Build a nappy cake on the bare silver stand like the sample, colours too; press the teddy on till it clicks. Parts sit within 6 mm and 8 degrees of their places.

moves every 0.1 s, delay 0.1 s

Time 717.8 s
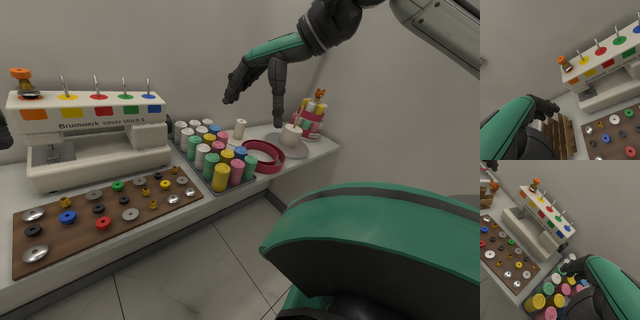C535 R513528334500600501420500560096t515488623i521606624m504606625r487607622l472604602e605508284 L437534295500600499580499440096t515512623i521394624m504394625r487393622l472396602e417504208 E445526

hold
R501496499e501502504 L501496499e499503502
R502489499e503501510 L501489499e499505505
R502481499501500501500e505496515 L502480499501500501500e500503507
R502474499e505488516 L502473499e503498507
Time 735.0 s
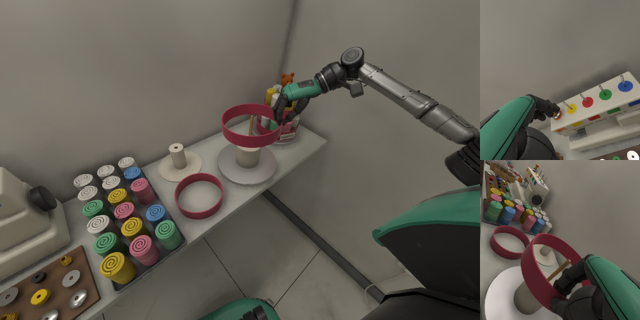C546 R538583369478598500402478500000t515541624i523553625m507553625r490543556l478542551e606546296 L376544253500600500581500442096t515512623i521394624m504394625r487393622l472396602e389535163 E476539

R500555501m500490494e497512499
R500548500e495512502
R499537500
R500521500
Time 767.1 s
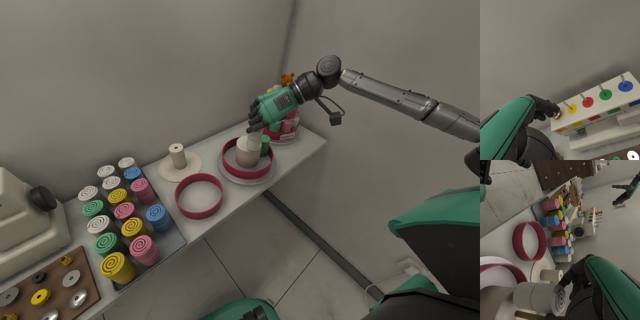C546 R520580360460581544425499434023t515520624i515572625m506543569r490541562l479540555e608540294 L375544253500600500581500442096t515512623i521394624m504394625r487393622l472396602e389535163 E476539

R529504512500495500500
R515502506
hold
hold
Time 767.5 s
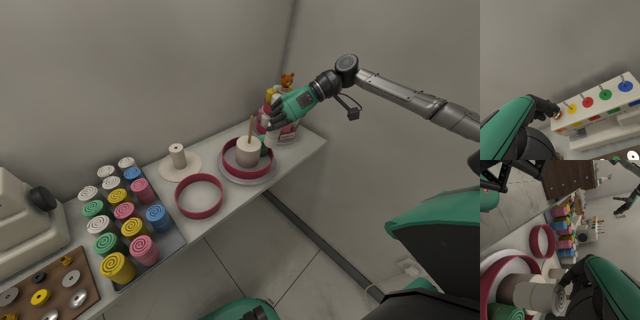C546 R533582365457581541430499428023t515520624i515572625m506543569r490541562l479540555e609540293 L375544253500600500581500442096t515512623i521394624m504394625r487393622l472396602e389535163 E476539

hold
R499508500501500501500
R499517499501500502500
R499523499501500503500e501500499
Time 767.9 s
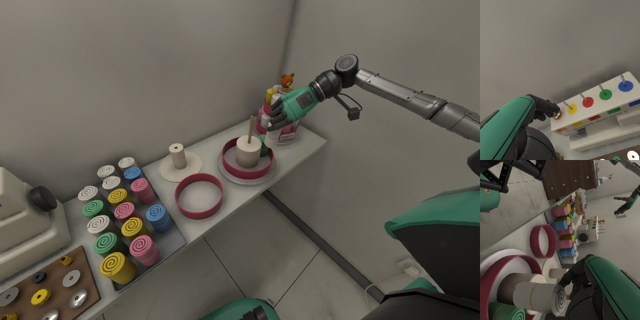C546 R533583366457580541430500428023t515520624i515572625m506543569r490541562l479540555e609541293 L375544253500600500581500442096t515512623i521394624m504394625r487393622l472396602e389535163 E476539

R499522501501500504500
R499521502
R500521500
R500519500
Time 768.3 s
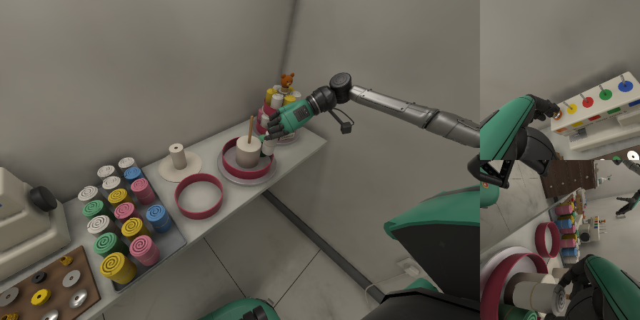C546 R532592366454578542430498428023t515520624i515572625m506543569r490541562l479540555e609542293 L375544253500600500581500442096t515512623i521394624m504394625r487393622l472396602e389535163 E476539

R500518500
R499519501500500499500
R499519501500501498500
R499517501500500497500
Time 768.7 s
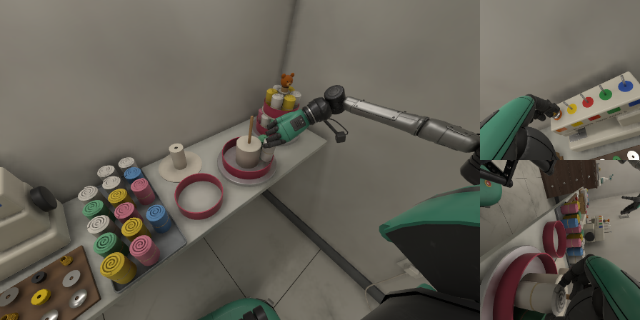C546 R532600366454578542431498428023t515520624i515572625m506543569r490541562l479540555e608544294 L375544253500600500581500442096t515512623i521394624m504394625r487393622l472396602e389535163 E476539

R499512500500500496500
R499506500
R499502500
hold
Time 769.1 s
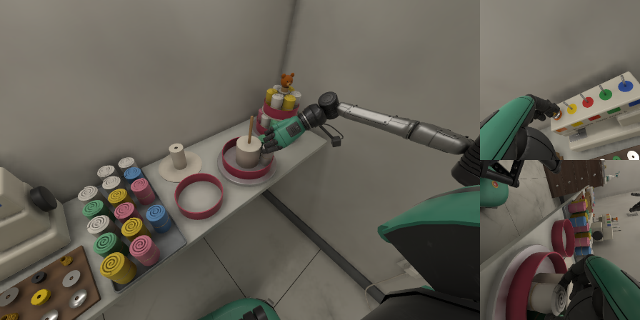C546 R532605366457580542430501428023t515520624i515572625m506543569r490541562l479540555e606545295 L375544253500600500581500442096t515512623i521394624m504394625r487393622l472396602e389535163 E476539

hold
R500501500t499502500i501498500
Rt500501500i500499500
R500501500t500499500i500501500
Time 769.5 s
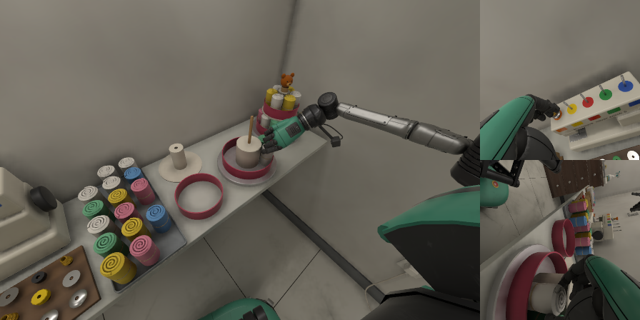C546 R532606366458580542430501428023t515520624i515573625m506543569r490541562l479540555e606545295 L375544253500600500581500442096t515512623i521394624m504394625r487393622l472396602e389535163 E476539

Rt501499500i500501500
R501499500t501498500i500502500
R501495499t501497500i500503500
R500485499t500494500i500506500m500500501r500500501l500500501
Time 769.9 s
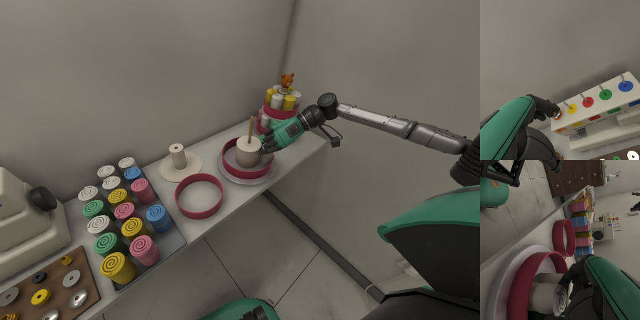C546 R532606366458580542430501428025t515519624i515574625m506543569r490541562l479540555e606546295 L375544253500600500581500442096t515512623i521394624m504394625r487393622l472396602e389535163 E476539

R496476498499501500500t500498500i500502500m500500502r500500502l500500502
R479479491498506498500t500495500i500505500m500500503l500499502
R462490483496511496500m500500503r500500502l500499503
R451498478495513496500i500504500m500500503r500500502
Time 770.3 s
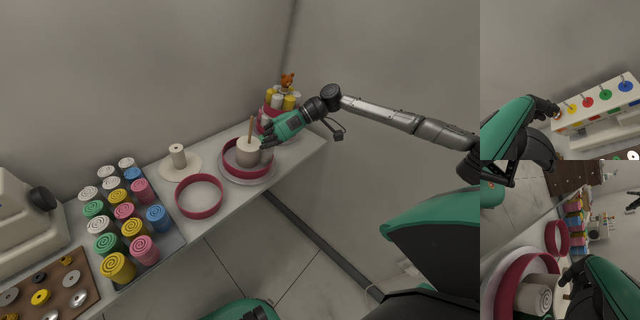C546 R529599365460581542428500431031t515514624i515578625m506543571r490541563l479540557e607544295 L375544253500600500581500442096t515512623i521394624m504394625r487393622l472396602e389535163 E476539

R449499478495514496500e492500509
R449500478494515497500r500499501
R449499478494515497500r500499501
R449500478494515497500
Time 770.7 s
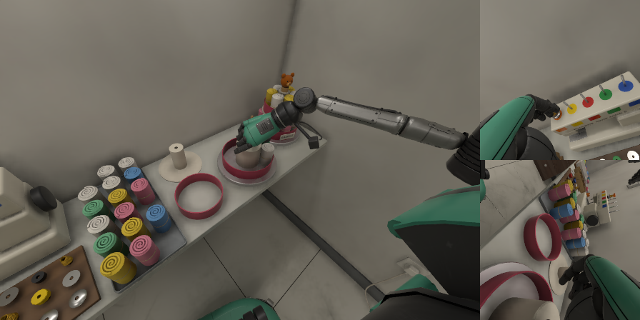C546 R509598356473586543416501446036t515511624i515582625m506543574r490541565l478539559e604544298 L376544253500600500581500442096t515512623i521394624m504394625r487393622l472396602e389535163 E476539

R448500478494515497500
R448500478494515498500
R449500478494515498500e467503522
R450500479494515498500
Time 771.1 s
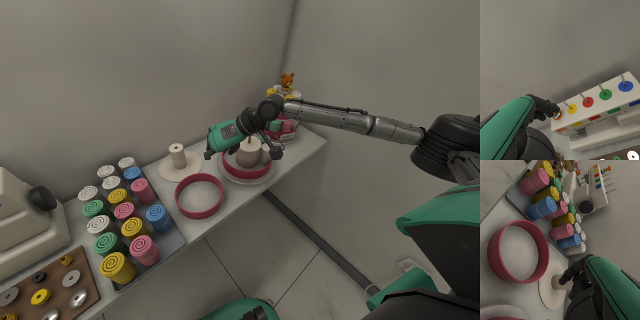C546 R488598347485590540407500464036t515511624i515582625m506543574r490540566l478539559e594547306 L376544253500600500581500442096t515512623i521394624m504394625r487393622l472396602e389535163 E476539

R450500479494515498500
R450500479493516499500
R449500479493516500500
R449500480494515500500
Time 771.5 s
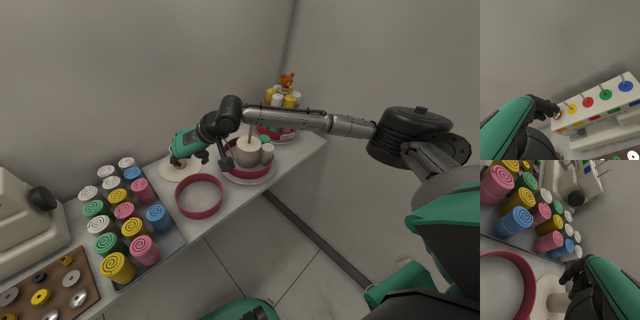C546 R468599339495594534401501484036t515511624i515582625m506543574r490540566l478539559e577549315 L376544253500600500581500442096t515512623i521394624m504394625r487393622l472396602e389535163 E476539

R450500480494515500500
R451500480494515500500e448504504
R453500480494514501500e449503501
R462500484496511501500
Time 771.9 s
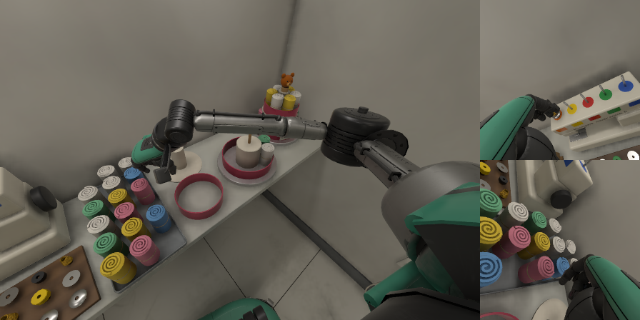C546 R447599330502597526400500506036t515511624i515582625m506543574r490540566l478539559e555552318 L376544253500600500581500442096t515512623i521394624m504394625r487393622l472396602e389535163 E476539

R473500489497508501500
R486499495
hold
R501500500500500500500
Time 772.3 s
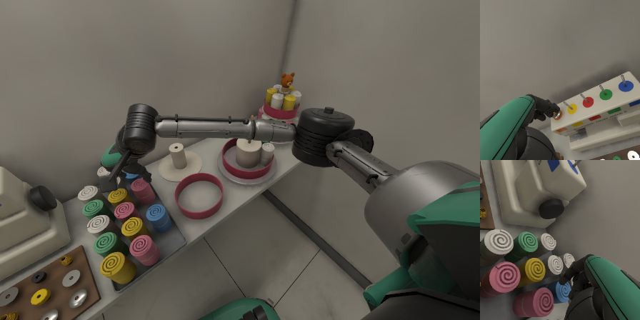C546 R435599325504598521402500518036t515511624i515582625m506543574r490540566l478539559e542553317 L376544253500600500581500442096t515512623i521394624m504394625r487393622l472396602e390535163 E476539

hold
R501501500t500503500i500497500
R501508500t500504500i501496500m500500499r500500499
R501516500t500502500i500498500m500501500r499500500
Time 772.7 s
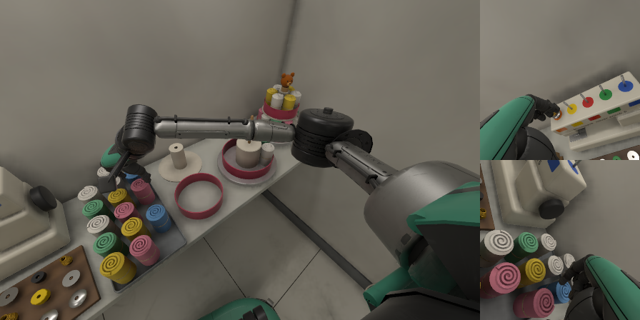C546 R435599325504598521402500518035t515512624i515581625m506543574r490540566l478539559e542553317 L376544253500600500581500442096t515512623i521394624m504394625r487393622l472396602e389535163 E476539

R501519501t500503500i500497500
R501517500m500500501r500500501
R500512500t500504500i500495500
R500507500t500504500i500495500
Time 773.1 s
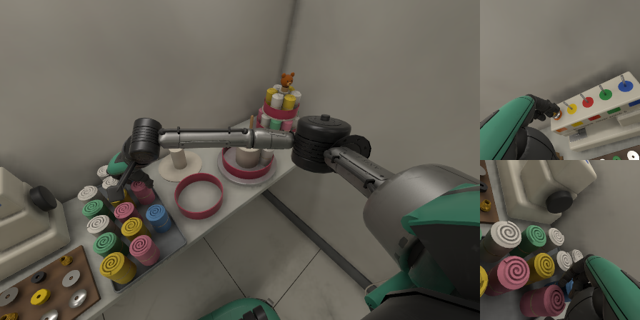C546 R435606325504598520402500517030t515516624i515578625m506544574r490540566l478539559e543556316 L376544253500600500581500442096t515512623i521394624m504394625r487393622l472396602e389535163 E476539

Rt500504500
Rt500504500i500501500
Rt500503500i501497500m500500499r500500499
Rt500502500i501496500m500500497r500500497l501500498
Ri500494500
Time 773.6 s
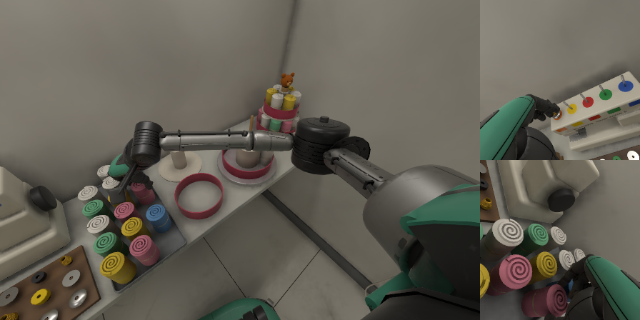C546 R435607325504598521402500517026t515519625i515576625m506543574r490540566l478539559e543557316 L376544253500600500581500442096t515512623i521394624m504394625r487393622l472396602e389535163 E476539

Rt500503499m500500497r500500497l501500497
Rm500500498r500501498
Rm500500498
R502493500
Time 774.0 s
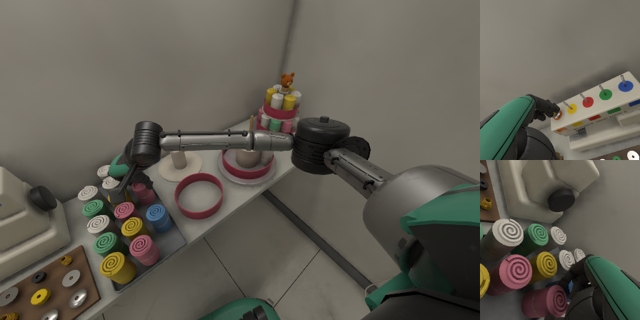C546 R435607325504598521402500517025t515518624i515574626m506544571r490540563l479539556e543557316 L376544253500600500581500442096t515512623i521394624m504394625r487393622l472396602e389535163 E476539

R504482501
R515475504500499500500
R533478509500497500500e534487506
R548484514500495500500e549487504
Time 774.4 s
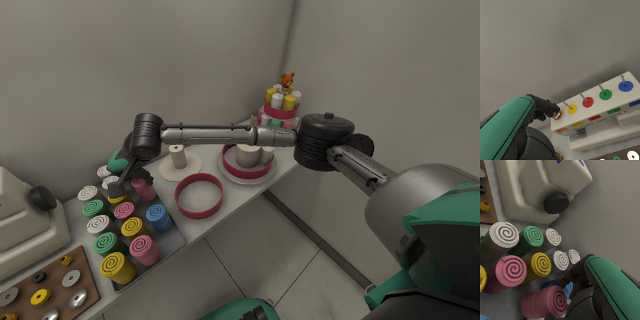C546 R438602325504598521401500517025t515519624i515574626m506544570r490541562l479539556e545555317 L376544253500600500581500442096t515512623i521394624m504394625r487393622l472396602e390535163 E476539

R553486516499495500500
R553486515499495500500
R553487515499495500500
R553487515500494500500
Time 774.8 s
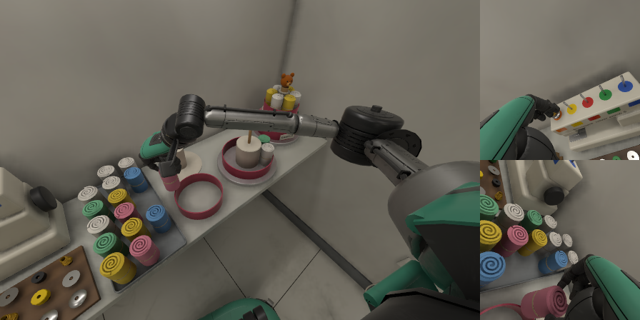C546 R458596331502598521401500511025t515519624i515573626m506543570r490541562l479539556e566551317 L375544253500600500581500442096t515512623i521394624m504394625r487393622l472396602e389535163 E476539

R553487516500494500500t501505500i501496499r500500499l500501500
R554487515500495500500e546485482
R554487515499495500500
R553487515499495500500
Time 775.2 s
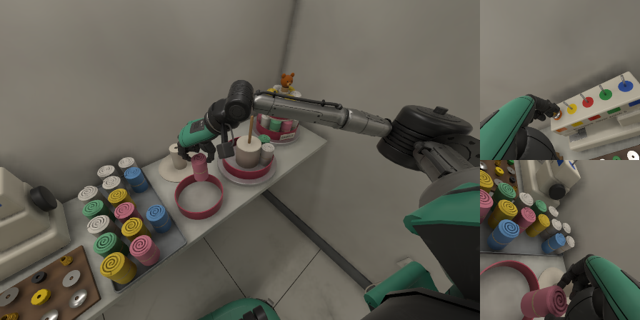C546 R479591338500598521400500503024t515519624i515573625m506543570r490541562l479540556e586546311 L375544253500600500581500442096t515512623i521394624m504394625r487393622l472396602e389535163 E476539

R552487516500494500500
R552487517500494499500
R553487517500495499500
R552489519499496500500
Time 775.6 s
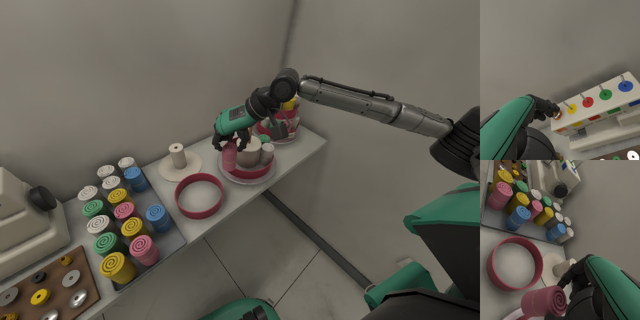C546 R501586344499598521400500495023t515520624i515573625m506543569r490541561l479540556e601541301 L376544253500600500581500442096t515512623i521394624m504394625r487393622l472396602e389535163 E476539

R550490521499497500500
R543493522500497500500
R531496519
R519499513
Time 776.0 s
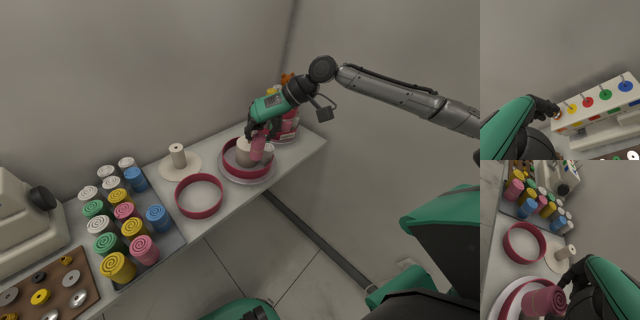C546 R521582352497598521400499491023t516520624i515573625m506543569r490541561l479540556e609538293 L376544253500600500581500442096t515512623i521394624m504394625r487393622l472396602e389535163 E476539

R508499506
hold
hold
hold
